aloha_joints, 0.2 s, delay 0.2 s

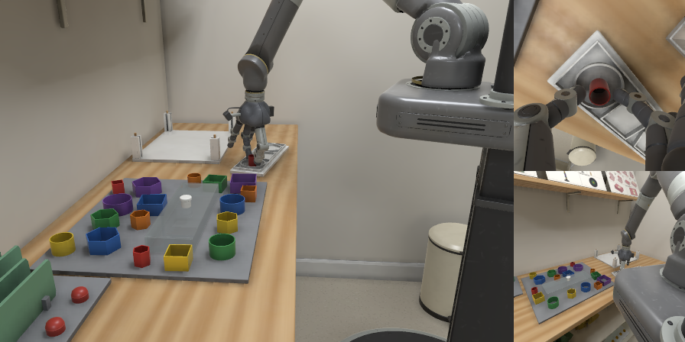R joints 23 49 11 104 -28 30 31, 591 -136 51, 5 -2 -100, 80 -59 5, 38, tips 0 -31 176, 30 113 167, 0 30 178, -30 113 167. Torso joints 842. Camera -11 1010 472, 43 -83 -35, -89 -46 -1
[0.404, 0.852, 0.194, 1.815, -0.485, 0.527, 0.538, 0.25, 0.000, -0.031, 0.176, 0.030, 0.113, 0.167, 0.000, 0.030, 0.178, -0.030, 0.113, 0.167, 0.842]

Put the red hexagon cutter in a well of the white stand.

[0.406, 0.842, 0.197, 1.819, -0.484, 0.535, 0.534, 0.26, 0.000, -0.033, 0.176, 0.030, 0.124, 0.157, 0.000, 0.031, 0.178, -0.030, 0.124, 0.157, 0.842]
